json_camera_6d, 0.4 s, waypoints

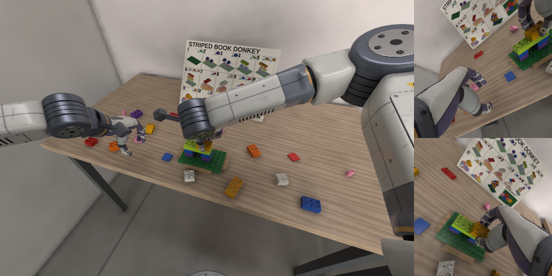R -8 19 559, -1 68 73, 29 -69 66, 26, tips 15 25 124, 23 66 125, 6 66 124, -10 42 56, -22 42 51. L -235 24 538, 0 70 72, -29 69 -67, 48, tips 15 -16 124, 24 -78 125, 6 -78 125, -10 -40 66, -22 -39 60. Base. Head -2 46. Camera 1241, 0 -70 -71
{"right": {"position": [-0.008, 0.019, 0.559], "rotation": [-0.956, -0.220, 0.196, 0.295, -0.695, 0.656], "gripper": 0.026, "thumb": [0.015, 0.025, 0.124], "index": [0.023, 0.066, 0.125], "middle": [0.006, 0.066, 0.124], "ring": [-0.010, 0.042, 0.056], "little": [-0.022, 0.042, 0.051]}, "left": {"position": [-0.235, 0.024, 0.538], "rotation": [0.956, 0.213, -0.203, -0.294, 0.685, -0.666], "gripper": 0.048, "thumb": [0.015, -0.016, 0.124], "index": [0.024, -0.078, 0.125], "middle": [0.006, -0.078, 0.125], "ring": [-0.010, -0.040, 0.066], "little": [-0.022, -0.039, 0.060]}, "base": [0.000, 0.000, 0.000], "head": [-0.034, 0.796]}

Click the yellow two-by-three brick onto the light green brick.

{"right": {"position": [-0.007, 0.008, 0.549], "rotation": [-0.962, -0.205, 0.178, 0.272, -0.702, 0.659], "gripper": 0.044, "thumb": [0.015, 0.014, 0.124], "index": [0.023, 0.078, 0.126], "middle": [0.006, 0.078, 0.125], "ring": [-0.010, 0.041, 0.058], "little": [-0.021, 0.041, 0.051]}, "left": {"position": [-0.236, 0.023, 0.539], "rotation": [0.956, 0.212, -0.204, -0.294, 0.684, -0.667], "gripper": 0.047, "thumb": [0.015, -0.015, 0.124], "index": [0.024, -0.079, 0.125], "middle": [0.006, -0.079, 0.125], "ring": [-0.010, -0.040, 0.066], "little": [-0.022, -0.039, 0.059]}, "base": [0.000, 0.000, 0.000], "head": [-0.035, 0.796]}
